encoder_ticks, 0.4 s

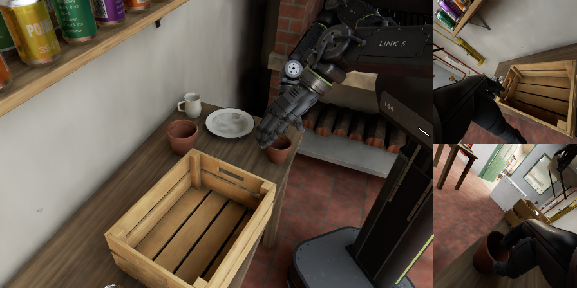R joints 84 112 -126 130 122 -24 -77, 270 -309 108, 12 17 -98, 57 79 20, 30, tips 12 18 104, 18 60 105, 3 61 105, -10 61 102, -23 63 92. L joints 134 16 -115 107 90 -67 91, 490 -8 383, 0 0 -100, -100 -3 0, 81, tips 13 10 103, 18 -89 104, 3 -90 105, -11 -90 102, -24 -88 86. Torso joints 775. Camera 800 451 821, -26 -71 -66, -94 34 0
3000,3319,617,3532,3431,1773,1175,30,12,18,104,18,60,105,3,61,105,-10,61,102,-23,63,92,3577,2227,736,3266,3075,1287,3084,81,13,10,103,18,-89,104,3,-90,105,-11,-90,102,-24,-88,86,775

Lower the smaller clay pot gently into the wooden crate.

3036,3223,484,3467,3574,1872,1005,30,12,18,104,18,60,105,3,61,105,-10,61,102,-23,63,92,3577,2228,736,3268,3074,1287,3086,81,13,10,103,18,-89,104,3,-90,105,-11,-90,102,-24,-88,86,776
